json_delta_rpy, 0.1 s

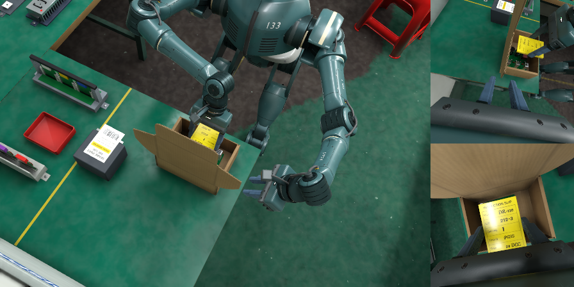R 501 24 132, 36 0 -93, -2 -100 -1, 79. L 604 215 212, 0 -63 -78, -100 0 0, 30. Base. Camera 979 218 1173, -42 -14 -90, -45 89 7

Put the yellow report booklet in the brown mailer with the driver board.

{"right": {"position": {"x": 0.4, "y": 1.8, "z": 0.7}, "grip": 0.69}, "left": {"position": {"x": 0.2, "y": -1.0, "z": -1.2}}}
